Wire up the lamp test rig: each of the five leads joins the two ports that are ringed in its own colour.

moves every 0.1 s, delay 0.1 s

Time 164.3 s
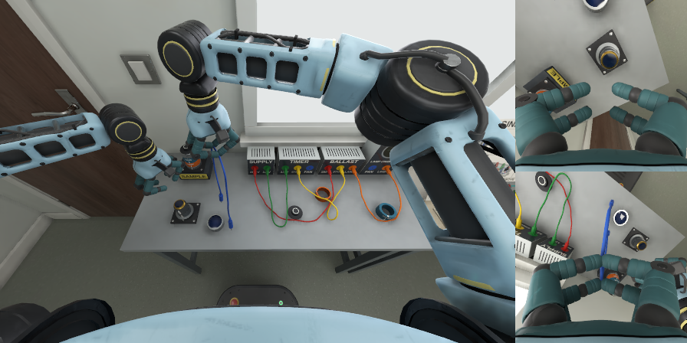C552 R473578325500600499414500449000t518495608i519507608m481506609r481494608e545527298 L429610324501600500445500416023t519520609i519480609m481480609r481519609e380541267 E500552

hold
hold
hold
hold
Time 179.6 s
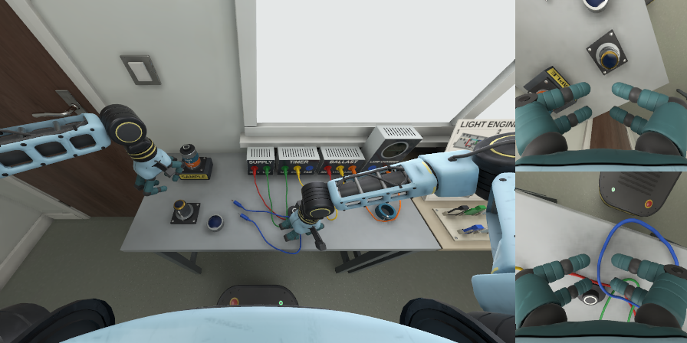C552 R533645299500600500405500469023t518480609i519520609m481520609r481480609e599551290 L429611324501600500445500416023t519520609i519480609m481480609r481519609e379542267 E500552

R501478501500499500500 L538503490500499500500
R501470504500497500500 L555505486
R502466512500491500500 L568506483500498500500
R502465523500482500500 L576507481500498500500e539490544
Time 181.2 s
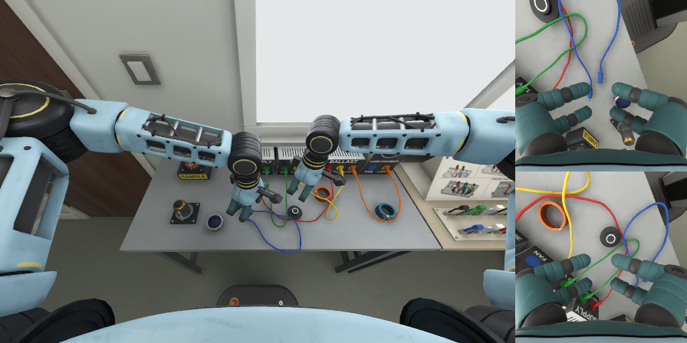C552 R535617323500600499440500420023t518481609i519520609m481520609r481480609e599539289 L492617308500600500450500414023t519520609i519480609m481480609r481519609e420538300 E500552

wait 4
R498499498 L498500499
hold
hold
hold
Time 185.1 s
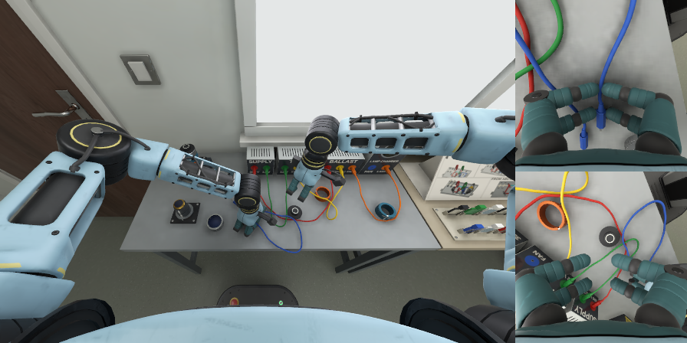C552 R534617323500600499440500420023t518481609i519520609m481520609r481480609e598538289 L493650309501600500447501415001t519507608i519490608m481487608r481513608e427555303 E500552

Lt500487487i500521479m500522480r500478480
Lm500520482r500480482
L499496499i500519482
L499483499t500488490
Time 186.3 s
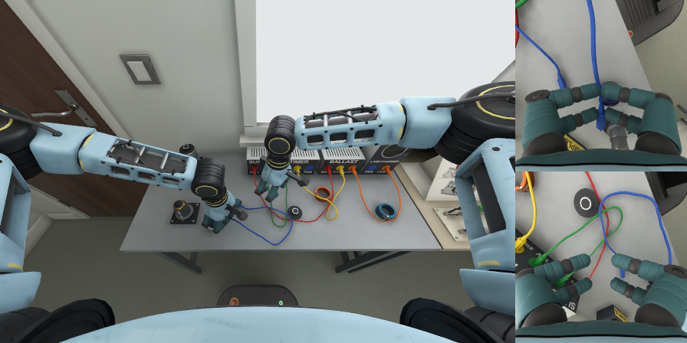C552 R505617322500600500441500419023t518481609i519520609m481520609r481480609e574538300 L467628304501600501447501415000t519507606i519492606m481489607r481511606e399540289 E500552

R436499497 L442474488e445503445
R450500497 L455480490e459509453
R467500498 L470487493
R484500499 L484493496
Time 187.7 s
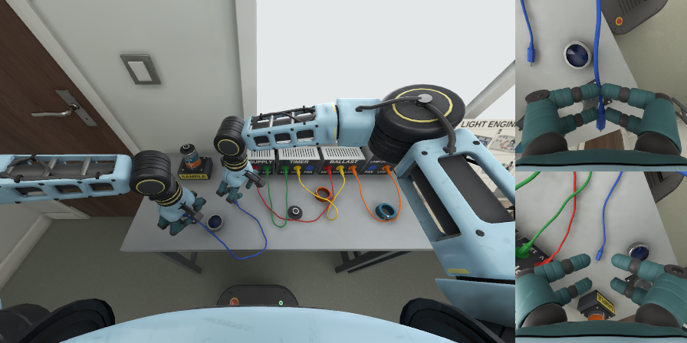C552 R485617322499600500441500419023t518481609i519520609m481520609r481480609e556541303 L448621300500600501447501415000t519507606i519492606m481489607r481511606e381542270 E500552

R503499499 L503499498
hold
R502500500
hold
hold
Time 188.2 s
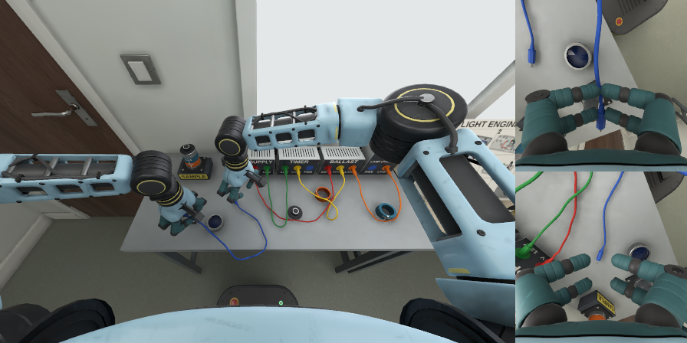C552 R485617322499600500441500419023t518481609i519520609m481520609r481480609e557541303 L448620300500600501447500416000t519507606i519492606m481489607r481511606e382542271 E500552

hold
R498513500500506500500
R494529502500512500500
R490550504500520500500e478525501
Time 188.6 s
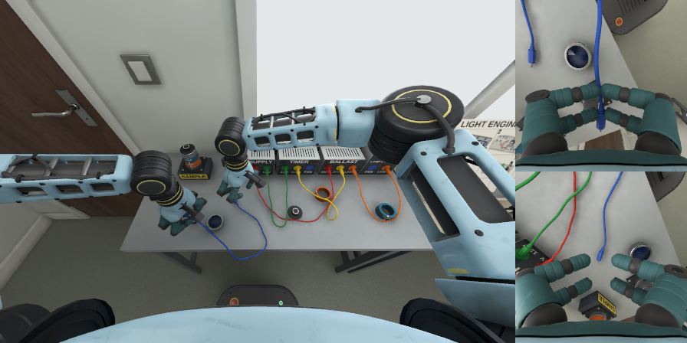C552 R484621323500600500437500423023t518481609i519520609m481520609r481480609e555543304 L448620300500600501447501415000t519507606i519492606m481489607r481511606e382542271 E500552

R487563505500524500500
R489566504500522500500
R492561502501516500500
R497550501
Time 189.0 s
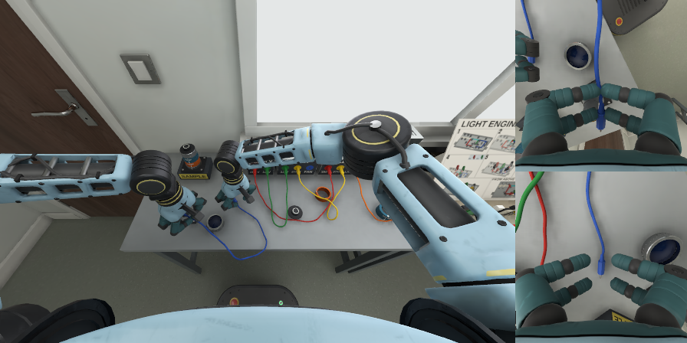C552 R480641324500600499420500440023t518481609i519520609m481520609r481480609e547555303 L448620300500600501447501415000t519507606i519492606m481489607r481511606e382542271 E500552

R499538499
R501523499501501501500
hold
L500500500
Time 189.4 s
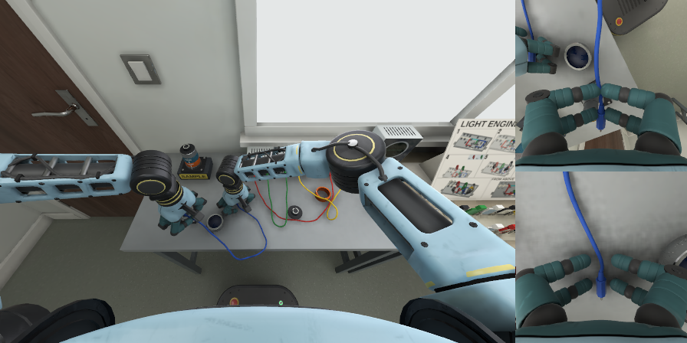C552 R480650325500600500418500443022t518481608i519519608m481519608r481481608e544561303 L448620300500600501447501415000t519507606i519492606m481489607r481511606e382542272 E500552

R501507499t500499501
hold
Ri500501502
Rt500499502r500500502
Rm500501502
hold
Rt500498503i500501503
Rm500501503r500499503
R501505499
R501498499e500494500
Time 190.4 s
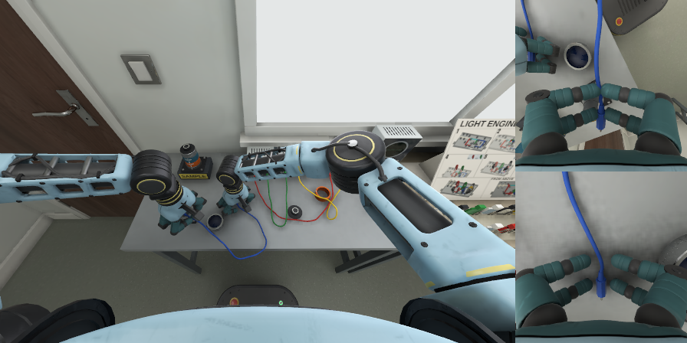C552 R480650325500600500418500443022t518481608i519519608m481519609r481481609e544561303 L448620301500600501447501415000t519507606i519492606m481489607r481511606e382542272 E500552

R501490499i500502503
R501487499
R502487498i500501500m500501500r500499500
R503492497t500501499i500499499m500500499r500500499
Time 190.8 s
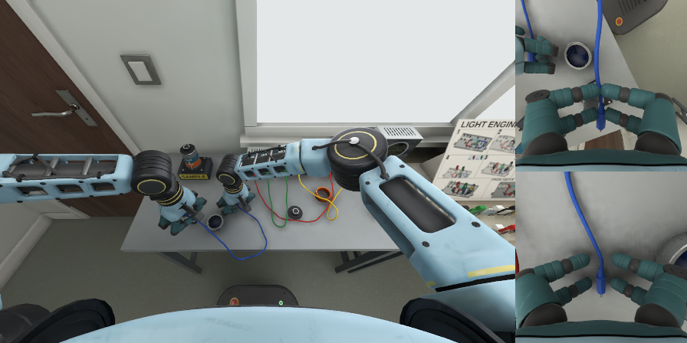C552 R480648324500600500418500443025t518479611i519520611m481520611r481480611e545558302 L448621300500600500447500415000t519507606i519492606m481489607r481511606e382542271 E500552

R503497496i500499498m500499498
R503500497r500501499
R502503497
R502507498t500500499
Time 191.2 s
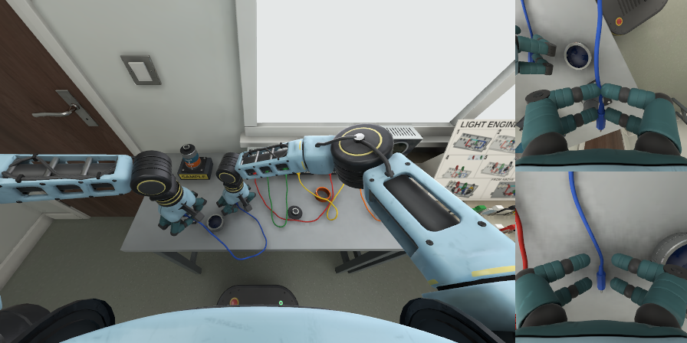C552 R480647324500600500418500443023t518480610i519520609m481519609r481480610e546558303 L448621300500600501447501415000t519507606i519492606m481489607r481511606e382542271 E500552

R501511498
R501513499
R501513499
R501509499500500500500
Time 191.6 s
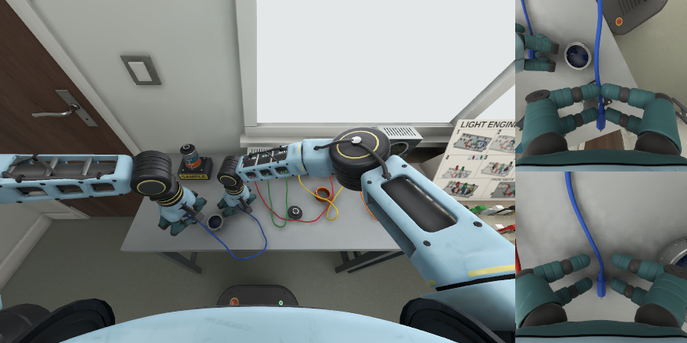C552 R480650324500600500418500443023t518480609i519519609m481519609r481481609e545560302 L448621300500600501447501415000t519507606i519492606m481489607r481511606e382542271 E500552

hold
R501507499t500500501m500501501r500499501
hold
Rt500500502i500501502 L501500500
Rm500501502r500498502
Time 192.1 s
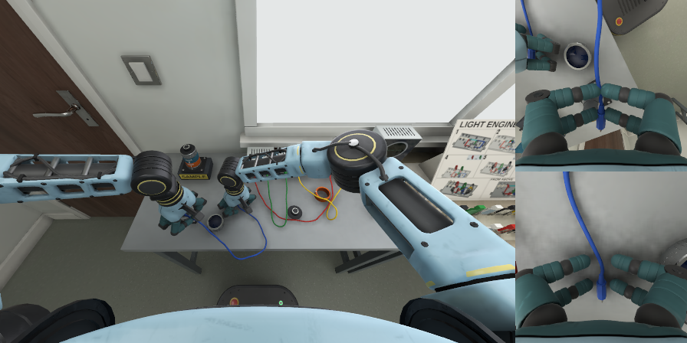C552 R480651324500600500418500443022t518481608i519519608m481519608r481481608e545561303 L448621301500600501447501415000t519507606i519492606m481489607r481511606e382542272 E500552

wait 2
Rt500504501i500496501m500496501r500504501
hold
Rt500504501i500496501m500496501
Rt500504501i500496501m500496501r500504501
Ri500497502m500497502r500503502
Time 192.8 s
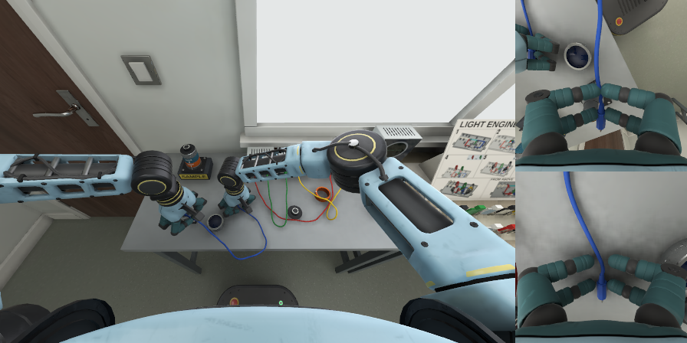C552 R480651324500600500418500443012t518486607i519515607m481515607r481486607e545561303 L448621301500600501447501415000t519507606i519492606m481489607r481511606e382542272 E500552

Rt500503502i500497502m500502502r500499502
Rt500503502i500497502
Rt500503501i500496501
Rt501503502
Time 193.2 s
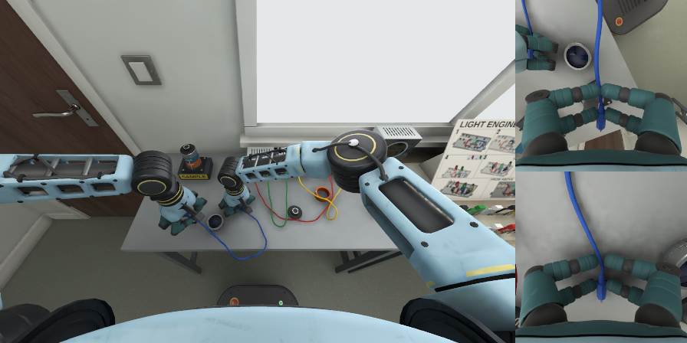C552 R480651324500600500418500443003t518491607i519510608m481514608r481487608e545561303 L448621301500600501447501415000t519507606i519492606m481489607r481511606e382542272 E500552

Rt501503502i500496502
Rt500503502
Rt500501499i500496498m500496498r500504498
Rt500508494i500487490m500486491r500514491
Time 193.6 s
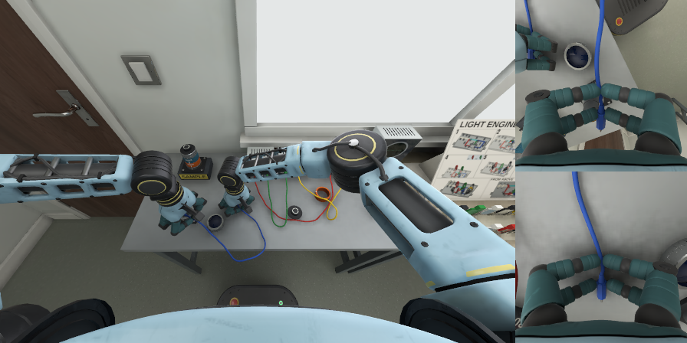C552 R480650324500600500418500443001t518492608i519509608m481515608r481486608e545561303 L448621300500600501447501415000t519507606i519492606m481489607r481511606e382542272 E500552

Rt500512488i500481481m500479482r500520482
R502498499500500500500t500513489i500480481m500480482r500520482
R502483499t500513489
R504467499m500481483
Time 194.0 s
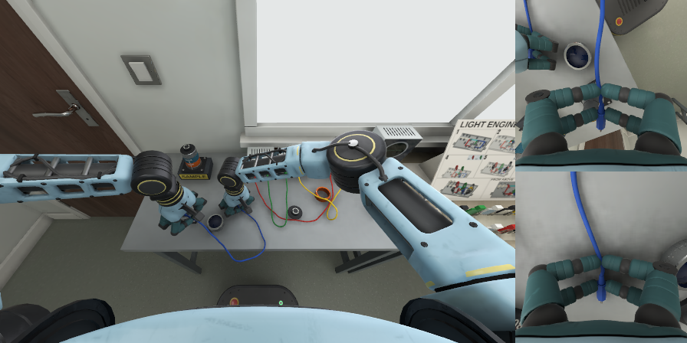C552 R481651324500600500418500443000t518493606i519508607m481511606r481489606e546560303 L448621300500600501447501415000t519507606i519492606m481489607r481511606e382542271 E500552

R507453498500502500500i500481482m500482484r500518484e515469505
R515443497500505500500t500511491i500483485m500483486r500516486e523463504
R525435497500508500500t500510493i500485488m500486489r500514489e533458502
R532428497500510500500t500508494i500487490m500488491r500512491e542455498
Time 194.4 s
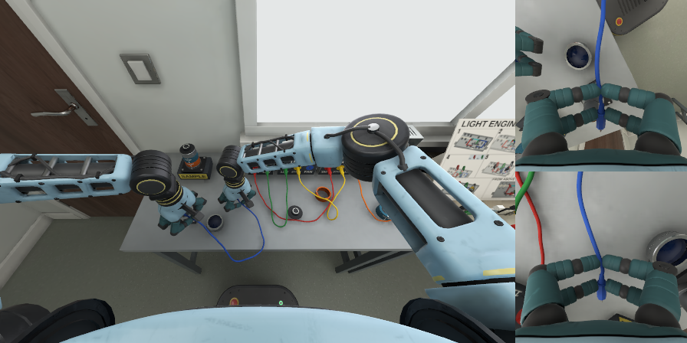C552 R483634323500600500416500445000t518493607i519508607m481512607r481489606e553547304 L448620300500600501447501415000t519507606i519492606m481489607r481511606e382541271 E500552

R537426497499511500500i500486490m500487491e543456494
R539426496499512500500t500507495i500488491m500489492r500511492 L505493500500503500500
R542427496499512499500t500506496i500490493m500491494r500509494 L511481502500507500500
R549433496499512499500 L520465504500514500500
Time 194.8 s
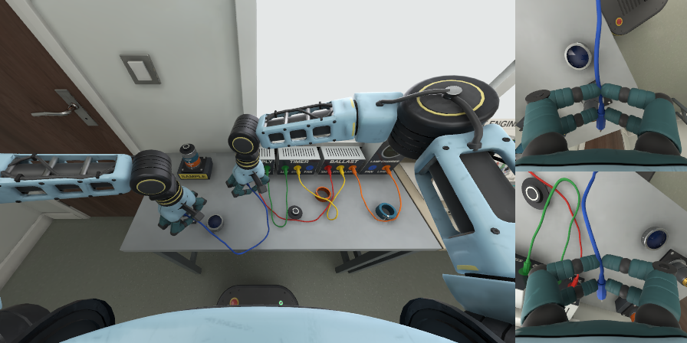C552 R495610322499600500410499457000t518493607i519508607m481512607r481489607e569533301 L449619300500600500445500416000t519507606i519492606m481489607r481511606e382541271 E500552

R560444495499513499500t500505497i500492494m500492495r500507495e554474476 L529450507500520501500
R570459494499513499500t500503499i500494497m500495498r500504498e561483471 L540442509500525501500
R578474494499513499500t500501500i500497499m500498499r500502499e564492466 L550440512500529500500
R582486493499512499500t500502500e565503461 L560449514500531500500
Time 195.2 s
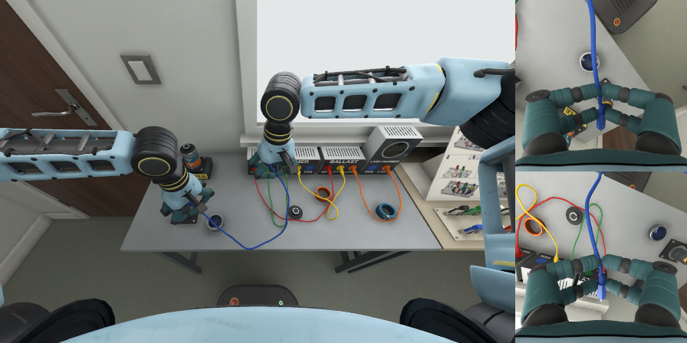C552 R515592321499600500405499470000t518492608i519509608m481512608r481488608e589527291 L459603303500600501427500431000t519507606i519492606m481489607r481511606e390532279 E500552

R585493494499512499500t500503499i500496498m500496498r500504498e563510456 L569461517499532500500
R585496493499512499500i500495497m500495497r500505497e558515452 L576475519499531500500
R585496493499512499500t500504498i500494496e552519449 L580485520500530499500
R582497493499511499500t500504497i500493495m500494496r500506496e545521448 L580492520500529499500
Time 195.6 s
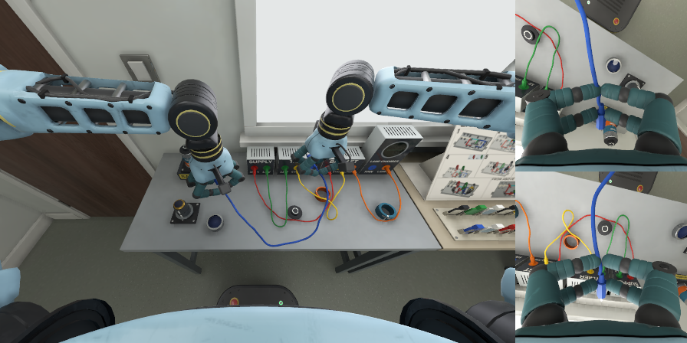C552 R543589319499600500401499484000t518492608i519509609m481513608r481488608e610531275 L481590309499600500408499462000t519507606i519492606m481489607r481511606e411525292 E500552

R578496493499511499500m500493496r500507496 L577495518500527499500
R568497493499510499500t500505497i500492495 L567496516500524499500
R554497494500508499500t500503498i500495497m500496498r500504498 L552498512501519498500e551507510
R536499496500505499500t500502499i500496498m500497499r500503499 L534498508501513498500e533503504
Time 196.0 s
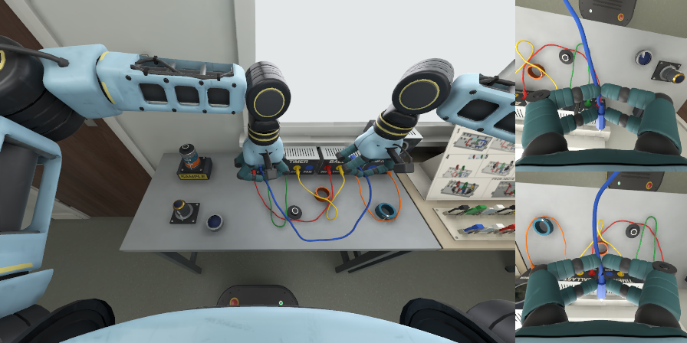C552 R568588318498600500400498496000t518493608i519509608m481512608r481488608e620539259 L506588316499600499400499492000t519507606i519492606m481489607r481511606e434527299 E500552

R518499498r500503498 L517499504
Rm500497498
R500499499
hold
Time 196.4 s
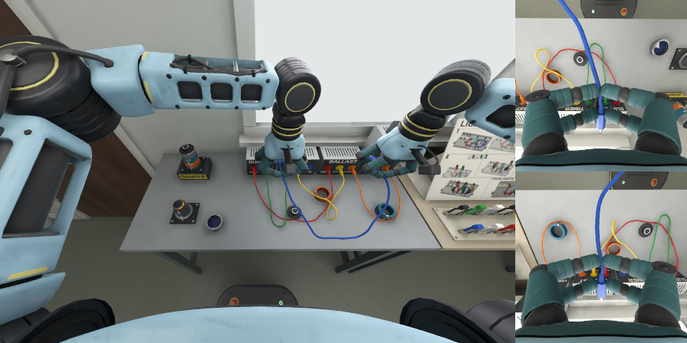C552 R575588317499600500400499499000t518492609i519509609m481513609r481488609e621540256 L513588317500600499400500500000t519507606i519492606m481489607r481511606e438527300 E500552

R499499499500500499500
L499500499
hold
hold
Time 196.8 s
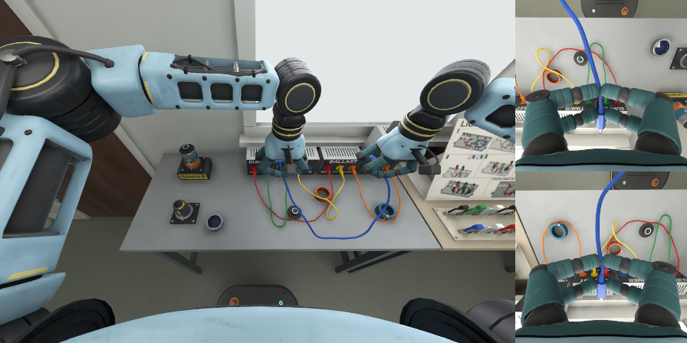C552 R575588317500600500400500499000t518492609i519509609m481513609r481488609e621540257 L513588317500600500400500500000t519507606i519492606m481489607r481511606e438527300 E500552

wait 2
R498499498 L497499500
R497499498
hold
R498499499
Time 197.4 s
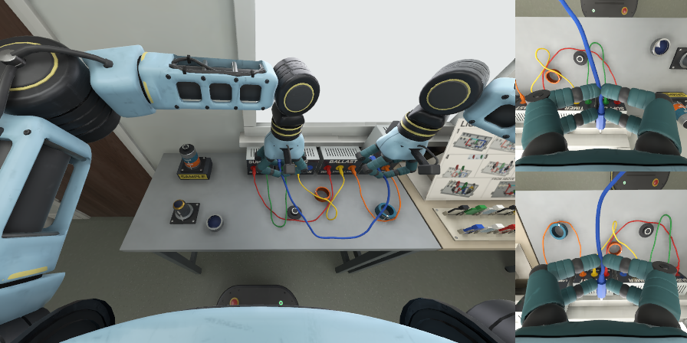C552 R575588317500600500400500499000t518492609i519509609m481513609r481488609e621540257 L512588318500600500400500500000t519507606i519492606m481489607r481511606e437527300 E500552

hold
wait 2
B500499500
B501497500
B501495500
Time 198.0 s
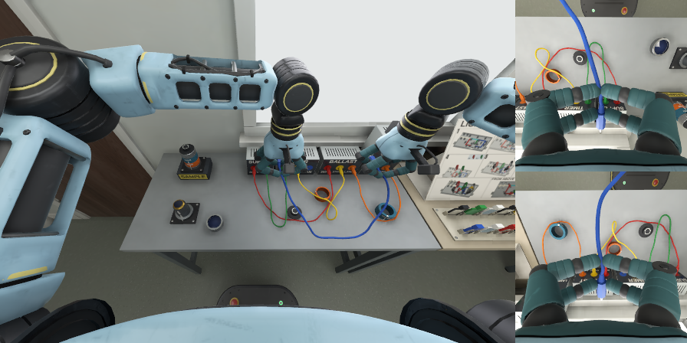C552 R575588317500600500400500499000t518492609i519509609m481513609r481488609e622540257 L512588318500600500400500500000t519507606i519492606m481489607r481511606e438527300 E500552

B501494500
B501492500
B502491500
B502490500
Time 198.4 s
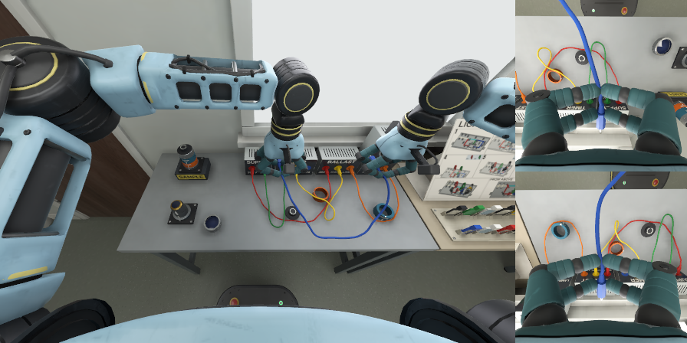C552 R575588317500600500400500499000t518492609i519509609m481513609r481488609e622540257 L512588318500600500400500500000t519507606i519492606m481489607r481511606e438527300 E500552

L499500499 B502490500
B502490500
B502490500
B502489499
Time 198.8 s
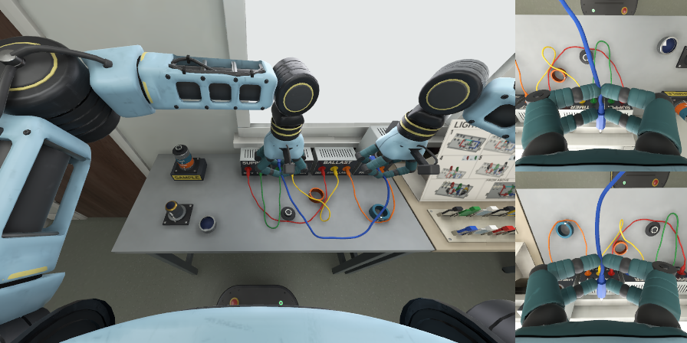C552 R575588317500600500400500499000t518492609i519509609m481513609r481488609e622540257 L512588318500600500400500500000t519507606i519493606m481489607r481511606e438527300 E500552

B502490499
B502491500
B502492500
B501493500
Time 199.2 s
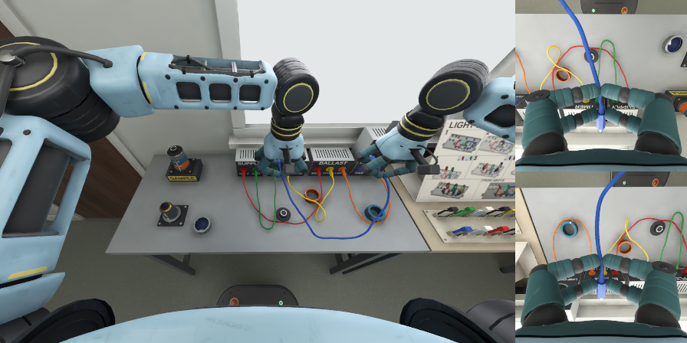C552 R574588317500600500400500499000t518492609i519509609m481513609r481488609e621540257 L512588318500600500400500500000t519507606i519493606m481489607r481511606e438527300 E500552

B501494500
hold
B501498500
hold
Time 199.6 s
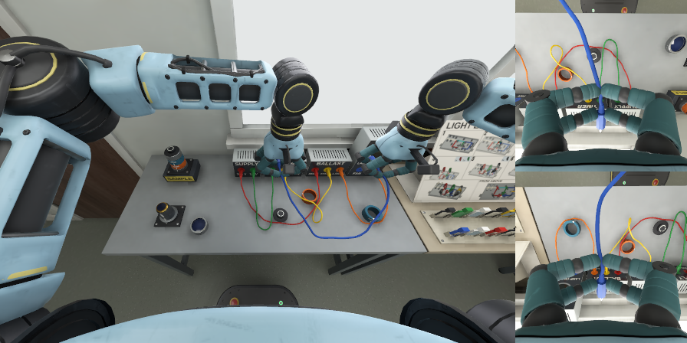C552 R574588317500600500400500499000t518492609i519509609m481513609r481488609e621540257 L512588318500600500400500500000t519507606i519493606m481489607r481511606e437527300 E500552

B500498500
B500497500
B501495500
B502494500
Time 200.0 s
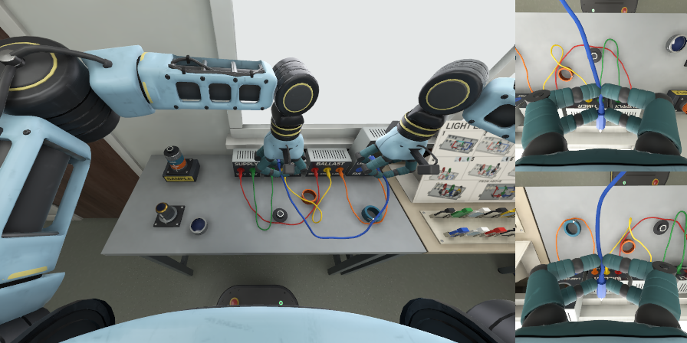C552 R575588317500600500400500499000t518492609i519509609m481513609r481488609e622540257 L512588318500600500400500500000t519507606i519493606m481489607r481511606e438527300 E500552

B502492500
B502491500
B502490500
B502490500
